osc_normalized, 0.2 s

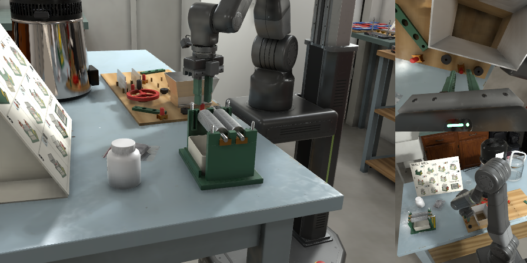R 359 127 884, 0 0 -100, -94 -35 0, 26. Base. Camera 823 1241 1256, -35 -86 -36, -93 37 3

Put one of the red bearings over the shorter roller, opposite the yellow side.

[-0.001, 0.000, -0.077, -0.001, 0.001, 0.010, 0.54, 0.000, 0.000, 0.000]
